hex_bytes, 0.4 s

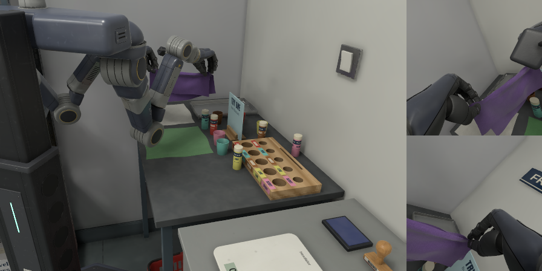R 17 330 1252, 30 86 40, 35 -49 80, 1, tips 14 40 125, 21 53 126, 4 59 124, -13 49 122, -28 51 109. L -187 330 1265, 40 86 32, -31 45 -84, 0, tips 16 -41 122, 21 -55 125, 4 -54 124, -12 -51 122, -28 -52 109. Base. Camera 1451, 1 44 90, 100 -3 0

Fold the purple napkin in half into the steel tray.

7EDA3E90B78E7CB7EEFFF80080080080080080080080080080080080080080080085B60F8E08A186382CFEA800800800800800800800800800800800800800800800800800800
